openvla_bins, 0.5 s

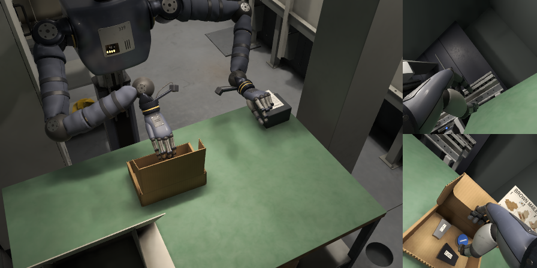R -120 49 1322, 3 74 67, 48 58 -66, 61, tips 15 8 124, 21 84 125, 4 83 125, -13 87 122, -27 86 109. L 227 -51 1408, 36 93 -9, -26 19 95, 14, tips 15 -26 125, 15 -67 125, 6 -43 74, -10 -40 66, -22 -39 60. Base. Camera 1150, 0 -70 -71

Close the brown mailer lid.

122 133 152 82 145 110 58 130 154 123 127 113 127 128 119 127 128 124 128 128 125 128 128 128 128 128 128 128 38 128 128 128 128 128 128 128 128 128 128 128 128 128 128 128 128 128 128
